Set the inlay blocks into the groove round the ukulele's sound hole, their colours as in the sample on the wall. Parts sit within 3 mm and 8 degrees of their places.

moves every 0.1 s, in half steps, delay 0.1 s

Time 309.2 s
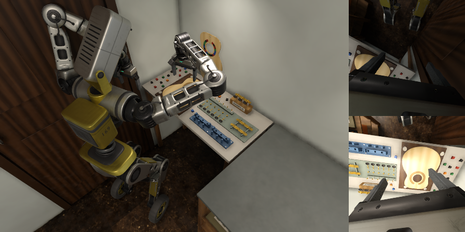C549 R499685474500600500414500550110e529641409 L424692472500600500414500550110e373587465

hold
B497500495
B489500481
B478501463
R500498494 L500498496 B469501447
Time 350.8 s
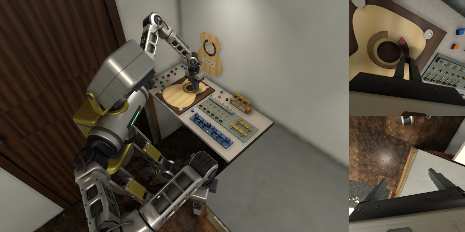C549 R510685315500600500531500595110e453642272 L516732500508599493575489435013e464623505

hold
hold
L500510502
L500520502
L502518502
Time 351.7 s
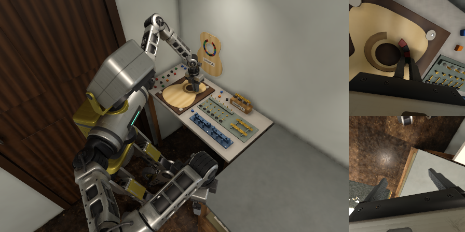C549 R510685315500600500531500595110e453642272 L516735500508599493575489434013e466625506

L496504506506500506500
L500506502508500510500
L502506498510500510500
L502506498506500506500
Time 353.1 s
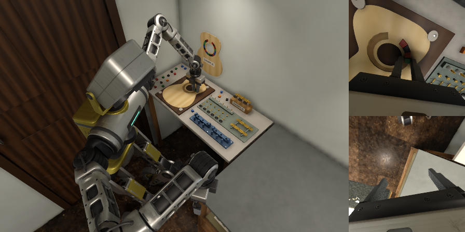C549 R510685315500600500531500595110e453642272 L516735501501600499575499434022e470625505

L502472500
L508470498500508498500
L520476497502518496500
L540480495504532490500
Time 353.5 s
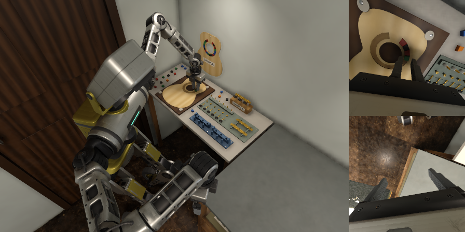C549 R510685315500600500531500595110e453642272 L517730500502600499572498431022e468622504

L558480493508548486500
L570478492512558484500
L574480490514560482500
L576484490516562482500
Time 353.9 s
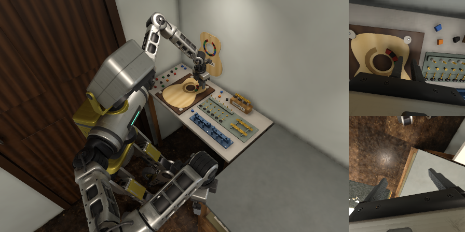C549 R510685315500600500531500595110e453642272 L530726499513599504543498410022e469625505

L576490492518562484500
L576506492522560487500
L574520492522558487500
L562528494518548488500
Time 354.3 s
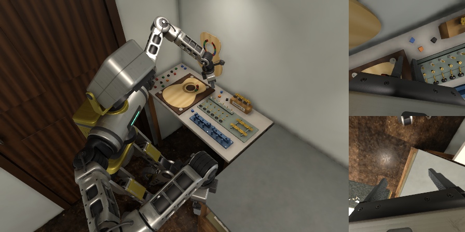C549 R510685315500600500531500595110e453642272 L546725497526596509499510400022e475633507

L548530497516536490500
L532530499510522494500
L520528503506510496500
L510516502502504498500
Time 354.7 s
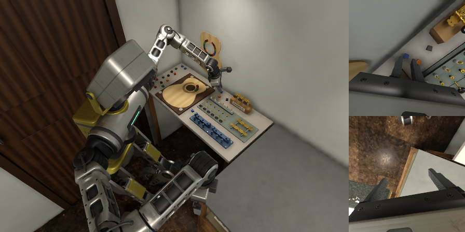C549 R510685315500600500531500595110e453642272 L556731496534593511477520405022e478644509

hold
hold
L500500500
hold
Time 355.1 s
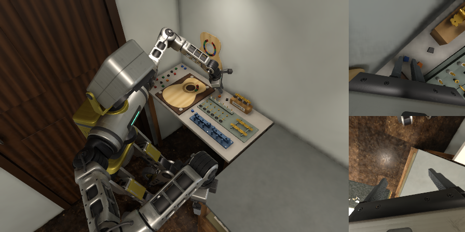C549 R510685315500600500531500595110e453642272 L556733497535593512476521405022e478645509

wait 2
L506510502
L510520502
L510524502
L506518504
